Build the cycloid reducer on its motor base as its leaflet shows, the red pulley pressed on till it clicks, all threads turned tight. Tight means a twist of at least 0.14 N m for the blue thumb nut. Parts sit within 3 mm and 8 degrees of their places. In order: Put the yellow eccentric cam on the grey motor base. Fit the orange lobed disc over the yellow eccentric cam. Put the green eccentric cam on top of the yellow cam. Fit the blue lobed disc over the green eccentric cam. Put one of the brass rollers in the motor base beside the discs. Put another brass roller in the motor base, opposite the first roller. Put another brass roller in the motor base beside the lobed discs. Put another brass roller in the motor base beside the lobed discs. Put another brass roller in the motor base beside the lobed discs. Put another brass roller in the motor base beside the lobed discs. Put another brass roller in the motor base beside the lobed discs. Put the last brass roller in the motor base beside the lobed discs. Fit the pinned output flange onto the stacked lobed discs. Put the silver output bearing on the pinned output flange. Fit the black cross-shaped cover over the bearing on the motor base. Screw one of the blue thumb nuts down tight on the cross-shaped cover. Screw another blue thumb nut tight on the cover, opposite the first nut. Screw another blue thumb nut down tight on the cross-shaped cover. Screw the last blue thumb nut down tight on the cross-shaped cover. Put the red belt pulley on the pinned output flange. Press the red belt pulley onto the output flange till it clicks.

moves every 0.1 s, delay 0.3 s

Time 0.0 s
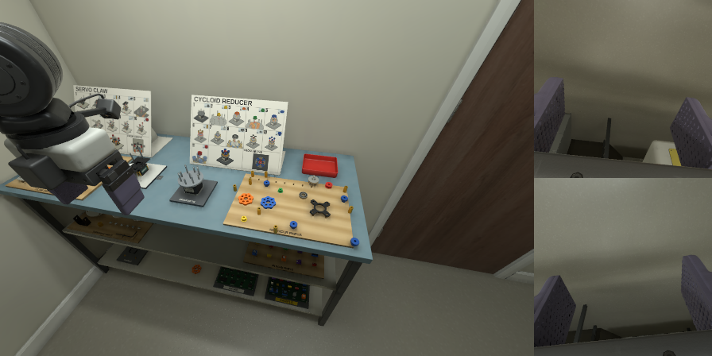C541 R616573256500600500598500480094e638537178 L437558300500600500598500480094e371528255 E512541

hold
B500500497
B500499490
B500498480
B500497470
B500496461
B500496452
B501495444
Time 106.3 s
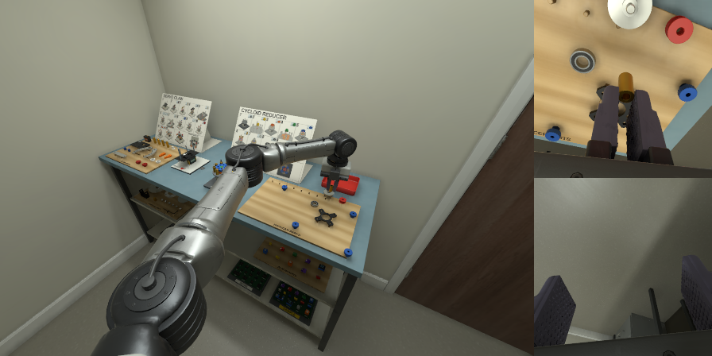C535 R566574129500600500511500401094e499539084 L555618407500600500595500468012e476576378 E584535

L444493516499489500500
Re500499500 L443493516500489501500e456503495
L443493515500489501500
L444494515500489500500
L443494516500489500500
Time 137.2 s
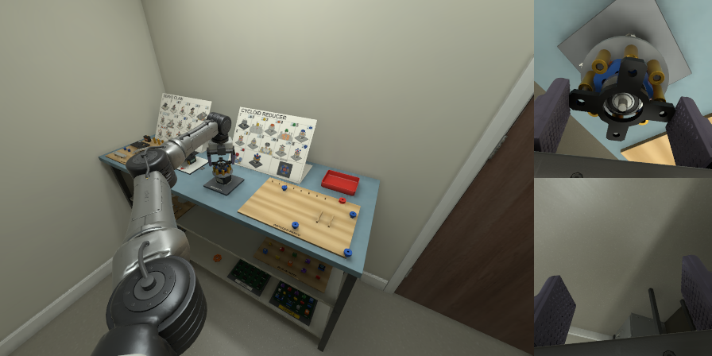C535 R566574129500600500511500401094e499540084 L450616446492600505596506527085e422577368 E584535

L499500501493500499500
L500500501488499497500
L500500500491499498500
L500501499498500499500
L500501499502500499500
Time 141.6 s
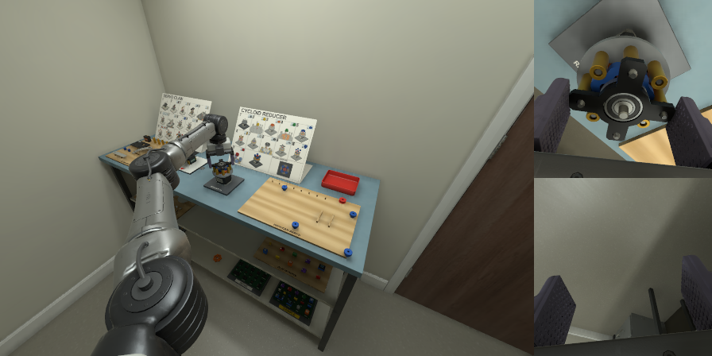C535 R566574129500600500511500401094e499540084 L450618446500600500596500527085e424578369 E584535

L500501499
hold
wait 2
L500502500
L500503501500500500510
L500502501500500500506
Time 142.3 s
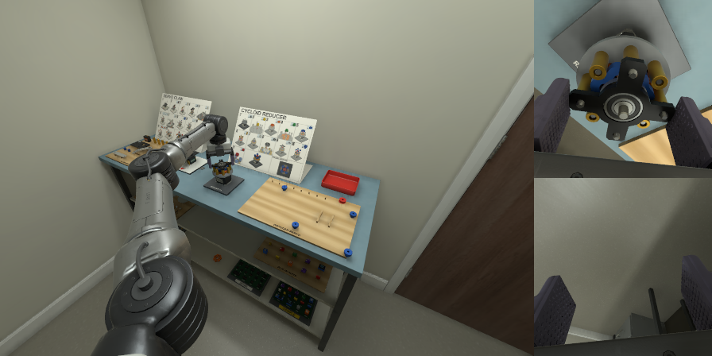C535 R566574129500600500511500401094e499540084 L450618446500600500596500527085e424578369 E584535

hold
hold
hold
hold
hold
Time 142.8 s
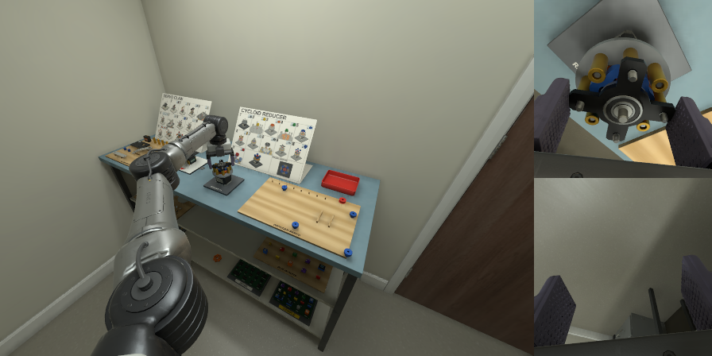C535 R566574129500600500511500401094e499540084 L450619446500600500596500527091e424579369 E584535

hold
L500490500
L502481499
L510482498
L522489496500500500460
L538498492500501500460
L552505489500501500460
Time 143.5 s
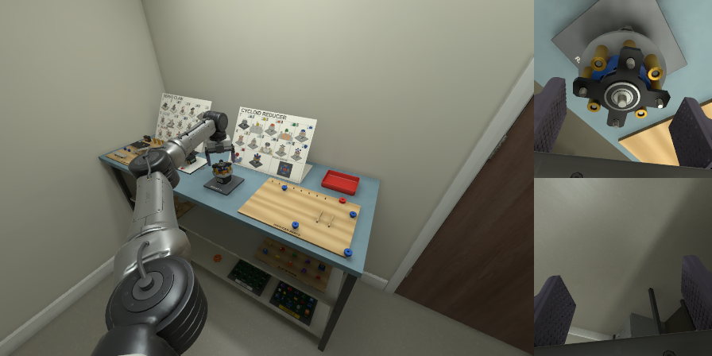C535 R566574129500600500511500401094e499540084 L451613446500600500596500527091e424577369 E584535

L558509488500501500500
L560510488500501500460
L560510488500501500461
L560510488500502500500
L560510488
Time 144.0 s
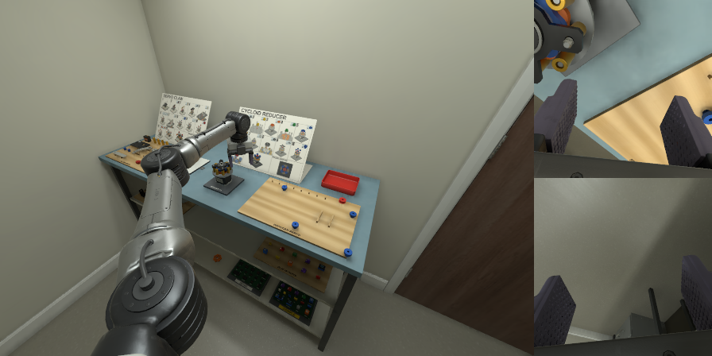C535 R566574129500600500511500401094e499540084 L476614441500600500597500526070e430577372 E584535

L558511488500501499500
L554517488500501499500
L547523490
L531524494500501500500
L514521497
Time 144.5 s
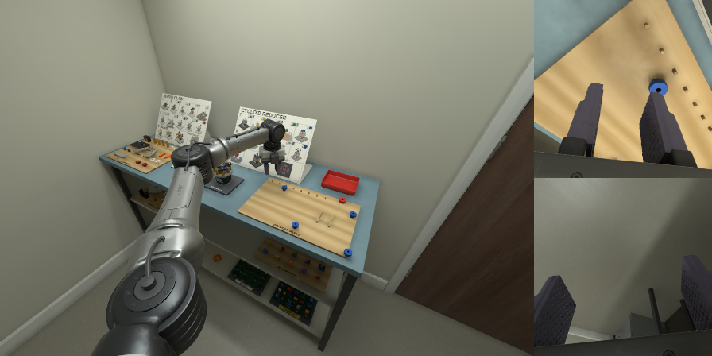C535 R566574129500600500511500401094e499540084 L508621434500600500597500524035e448576377 E584535

L503513499
hold
hold
hold
L500508500
